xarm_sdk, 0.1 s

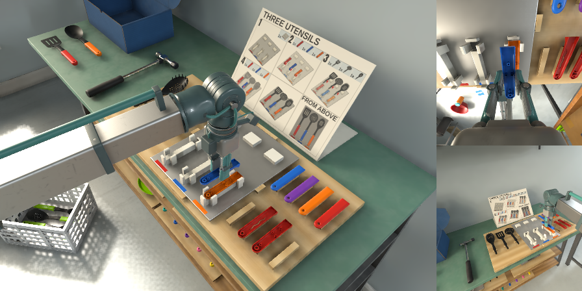R 804 -152 100, -4 -1 -100, 0 -100 1, 21. Base. Camera 433 -600 776, 44 54 -71, 77 -63 0
arm.set_servo_cartesian([803.7, -152.3, 100.5, 179.6, 2.3, 0.0])
arm.set_gripper_position(189)
base.move(0.0, 0.0, 0.0)

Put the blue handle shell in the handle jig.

arm.set_servo_cartesian([802.5, -94.8, 95.4, 179.6, 2.6, 0.0])
arm.set_gripper_position(0)
base.move(-0.1, 0.0, 0.0)
